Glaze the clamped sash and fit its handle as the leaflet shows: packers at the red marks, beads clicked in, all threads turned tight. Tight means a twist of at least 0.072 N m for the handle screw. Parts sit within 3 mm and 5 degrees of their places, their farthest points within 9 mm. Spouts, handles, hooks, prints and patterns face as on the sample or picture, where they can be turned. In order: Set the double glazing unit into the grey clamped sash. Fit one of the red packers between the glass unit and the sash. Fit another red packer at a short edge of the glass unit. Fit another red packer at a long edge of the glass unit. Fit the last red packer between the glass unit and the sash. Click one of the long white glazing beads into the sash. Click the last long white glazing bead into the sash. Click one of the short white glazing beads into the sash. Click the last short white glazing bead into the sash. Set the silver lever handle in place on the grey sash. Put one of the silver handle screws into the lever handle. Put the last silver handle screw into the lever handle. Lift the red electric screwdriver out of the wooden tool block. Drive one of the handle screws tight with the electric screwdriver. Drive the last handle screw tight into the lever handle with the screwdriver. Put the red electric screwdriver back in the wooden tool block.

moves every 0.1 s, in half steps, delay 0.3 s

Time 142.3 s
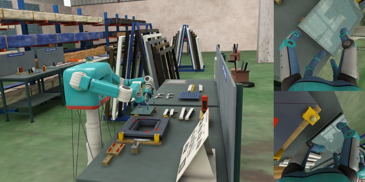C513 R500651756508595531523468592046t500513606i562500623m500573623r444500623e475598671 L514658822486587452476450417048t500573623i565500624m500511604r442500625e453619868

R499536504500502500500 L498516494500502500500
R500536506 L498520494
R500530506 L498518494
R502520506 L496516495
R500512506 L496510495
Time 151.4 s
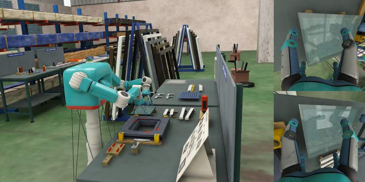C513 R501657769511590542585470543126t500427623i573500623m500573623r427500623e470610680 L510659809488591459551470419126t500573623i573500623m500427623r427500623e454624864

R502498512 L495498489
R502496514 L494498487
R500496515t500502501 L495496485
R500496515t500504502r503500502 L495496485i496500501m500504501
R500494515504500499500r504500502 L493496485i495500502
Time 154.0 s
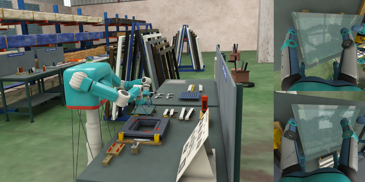C513 R503658772510591539585472543126t500425622i573500623m500573623r426500622e470609684 L510659807489591461552472419126t500573623i576500622m500425622r427500623e455624863

R500466521t500518506 L494476475i479500506
R502460520t500519506r515500505 L495470476i478500506
R504458520t500520506 L497466476i477500507m500520506
R505454517r516500505 L498462471e521482502
R507452515t500521506 L501460468i476500507m500521506e526478503
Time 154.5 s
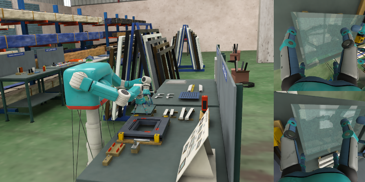C513 R503656771510592539585472544126t500425622i573500623m500573623r425500622e470608684 L510657806489592462552472419126t500573623i576500622m500424622r427500623e456623863

R508454506r517500505 L501462462
R508458498t500522506 L500466452i475500507m500522506
R508464485t500522506r517500505 L501472439i474500507
R509468474t500523506e507492462 L501476427m500523507
R508474464r517500505 L500480416i473500507
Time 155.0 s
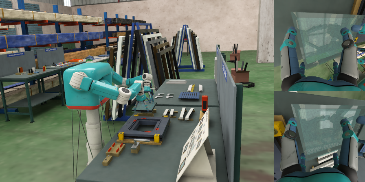C513 R506649769510592539585472544126t500425622i573500623m500573623r426500623e472604682 L512649804489592462552473419126t500573623i576500622m500425622r427500623e461619864

R510476455t500524506r518500505 L500484408i472500507m500524507
R508478450 L498486402
R507480448t500525505 L497488401i471500507
R505482446r518500505 L495488399m500525506
R503482447t500525505r519500505 L493488400i470500507e534518431
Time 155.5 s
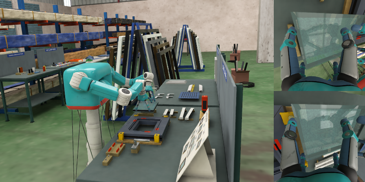C513 R508645756510592538585472544126t500425622i573500623m500573623r426500623e473604670 L515646791489592462552473419126t500573623i576500622m500425622r427500623e471620856

R501482448t500526506 L489488401m500526506
R499482448 L487488400i469500507
R495482449t500526506 L484488398
R493482448 L482488399i468500507
R493482448t500527506 L480488399i468500507m500527507
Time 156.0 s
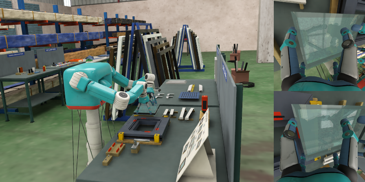C513 R510645736510592538585472544126t500426622i573500623m500573623r426500623e470605652 L517646771489592462552473419126t500573623i575500622m500426622r427500623e480622842

R493482448r520500506 L480488399i467500507
R495482447t500527506 L478488400e515508425
R495482447t500527506 L478488398
R495484447510502497500r521500506 L478486398m500528506
R495484449t500528506 L478486400i466500506
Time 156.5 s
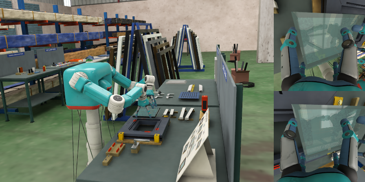C513 R508645716510592538585472544126t500426622i573500623m500573623r426500623e463606636 L516647751489592463552473419126t500573623i575500622m500426622r427500623e486623827

R495484449 L478486400
R494484452e469488459 L478488400
R495486456t500529506 L478490404i466500506m500528506
R495490462 L476492413m500529506
R496494474t500528506 L477494423i465500506
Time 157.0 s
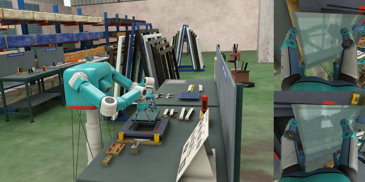C513 R506645695510592539586472544126t500426623i573500623m500573623r427500623e453605621 L514647731489592463552473419126t500573623i574500623m500426623r427500623e490622811

R497496484r522500505 L478496434
R498496494 L479496444m500529506
R499496504 L480496454m500530506e488506468
R500494513t500527506 L480494462
R501492518r522500506 L482492468i465500506
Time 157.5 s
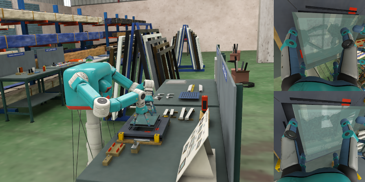C513 R504648680510592539586472544126t500426623i573500623m500573623r426500623e444602612 L513649716489592463552473419126t500573623i574500623m500426623r427500623e491620798

Li464500506
L484486475
Rr523500506 Lm500531506
Rt500526506
hold
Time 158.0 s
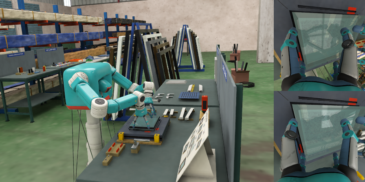C513 R504650676510592539586472544126t500426623i573500623m500573623r427500623e442603611 L512652712489592463552473419126t500573623i574500623m500426623r427500623e489621795

hold
R502486529 L482488476i464500506m500532506
R502490529505500496500 L483492478490502501500i463500506
R500494529r524500506 L483496478
R502496529505502494500 L483498478487502500500
R502498529 L483498478
R502498529 L485498477i463500506
R502498529 L484498475m500533506
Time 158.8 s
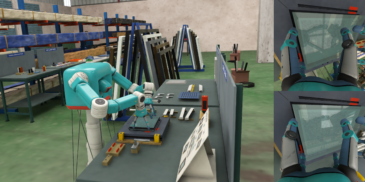C513 R504651676510592538586473544126t500426623i573500623m500573623r427500623e442603611 L512653712489592462552473419126t500573623i573500623m500426623r427500623e489622795

R504496526 L484496475
R504494526t500527506 L484492475
Rr524500506 L484494475
R504494528
Lm500534506
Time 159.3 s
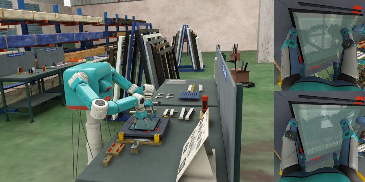C513 R503654677511592537586473544126t500426623i573500623m500573623r427500623e441605612 L512657712490591461552471419126t500573623i573500623m500426623r427500623e488623796

Li463500506
hold
R504492526
R503492524 L485492477m500534507
R502492522 L485492479
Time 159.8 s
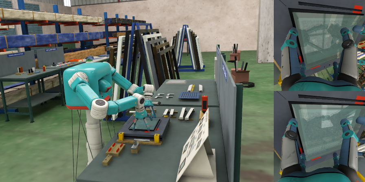C513 R503655677511593536586473544126t500426623i573500623m500573623r427500623e442605612 L512657712489592462552472419126t500573623i573500623m500427623r427500623e488623796

R501492518 L487492485
R500492513r524500506 L488492489i463500506m500534506
R498492507 L492492494m500534506
R496490501 L494490500
R497486497 L497486503m500530504
R498480492t500521503r516500503 L498480507i470500503m500524503
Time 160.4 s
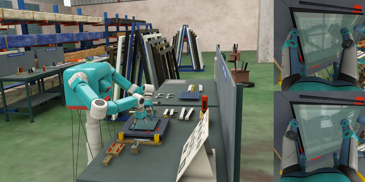C513 R503654676511592537585472544126t500428624i573500623m500573623r429500624e441605611 L512657713489591461552472419126t500573623i571500624m500429624r427500623e488623797

R496464487506500498500t500516502r512500502 L498466515i477500502m500518502
R492450481t500511501r506500501 L498452521496502499500i484500501m500510501
R490446474t500498500r494500499 L503450530i505500500m500490499
R491452469t500483497r484500496 L510452533i525500496m500476495
R493462475t500482496r483500495 L507460525i528500494m500475494e506492513
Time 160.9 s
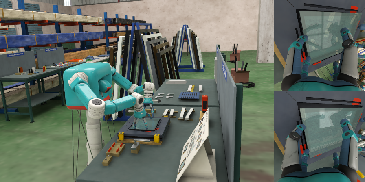C513 R502650672512591540585470543112t500447628i573500623m500573623r446500628e438603608 L512652717489590458551469420106t500573623i544500629m500454629r427500623e488623801

R493474483t500485496r487500496 L503472518i522500494m500482495
R495484491t500492497
L499494502
hold
hold
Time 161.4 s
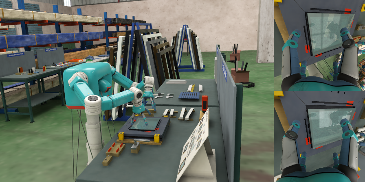C513 R500640666512591540585470543126t500430624i573500623m500573623r430500624e435597604 L514643723489590458551468420126t500573623i569500624m500430624r427500623e491621805

R511502517493500506500 L500492515502498487500t500495500i496500500m500504499r505500500
R529510535486498515500 L501488531505494474500t500487500i488500500m500512499r513500500
R554520561475494526500 L508482560506488457500t500487500i488500500
R569528577466494533500 L512476582506484444500t500489500i489500500m500511500r511500500
R570528581464494534500 L512476597508486443500t500493500i489500500m500512500r511500500
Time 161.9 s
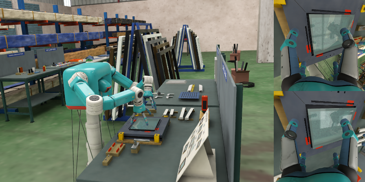C513 R502641668509592537586474544126t500427623i573500623m500573623r428500624e437596605 L514642725495591459550466420126t500571623i570500623m500430624r430500623e491620806

R559526572469496530500 L514480602509488453500t500495500i489500500m500513500r512500500e480500587
R538526549477498521500 L516484608511488466500t500496500i489500500m500512500r511500500
R518526526486498510500 L519490611513490475500t500495500i489500500m500512500r511500500
R505524511495500504500 L520494615514490483500t500493500i489500500m500512500r512500500
R497522503 L520498615516492491500t500492500i489500500m500506500r511500500
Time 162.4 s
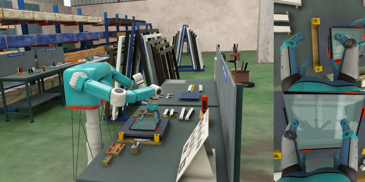C513 R518649686480597511586512550126t500427623i573500623m500573623r428500624e468595636 L519637748540586467540452422093t500555623i552500623m500449623r448500623e488621827

R494516502 L522498615515492495500t500491500i495500500m500505500r505500500
R494510502 L524496614514494498500t500491500i495500500m500504500r504500500
R492504502 L522494615510494499500t500490500
R492498500 L519490613508494498500t500494499i487500497m500512498r513500497
R492496500 L515490592505496494500t500499500i499500500m500501500r501500500
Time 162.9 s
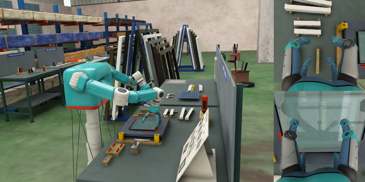C513 R519655688477597507585517550126t500427623i573500623m500573623r428500624e471597645 L524636777551584481541457420073t500546623i539500623m500460623r461500623e479614852

R492496502 L511492564502498493500t500499500
R492498502 L506494534501498496500i505500501r495500501
R492498502 Lt500498500
L498498501
R496498499
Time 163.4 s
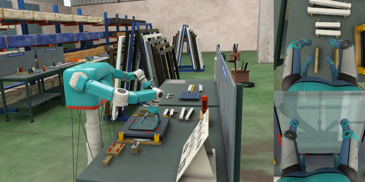C513 R518656689477597507585517550126t500427623i573500623m500573623r427500623e471597644 L529635804555583488542460419060t500538623i535500623m500465623r465500623e466604871

hold
hold
R498496501
hold
R498494501
R500490500
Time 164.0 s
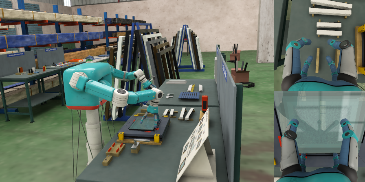C513 R517656689477597507585517550126t500427623i573500623m500573623r427500623e470598644 L530635804555582489543460419060t500537623i537500623m500464623r463500623e465603871

R496482501499500498500
R490478503498500494500
R478484509495500485500
R463490515493500477500e482496460
R451494517491500471500
R447496518491500469500
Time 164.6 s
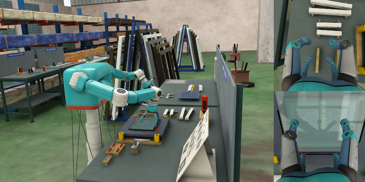C513 R516653689479597506586515550126t500427623i573500623m500573623r427500623e470597642 L530635804555582489543460419060t500537623i537500623m500464623r463500623e465603871

R446498521491500469500
R448496520491500469500
R449498519493500471500
R455500518494500475500
R470508511495500483500
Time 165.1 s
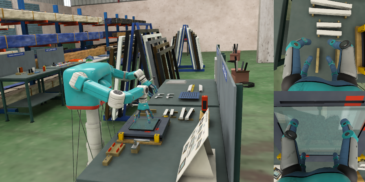C513 R506652693501600500587499549126t500427623i573500623m500573623r427500623e465597632 L529635804555582488543460419060t500537623i537500623m500464623r463500623e465603871

R487516506497500490500
R497514503
R500510500
hold
R500500500
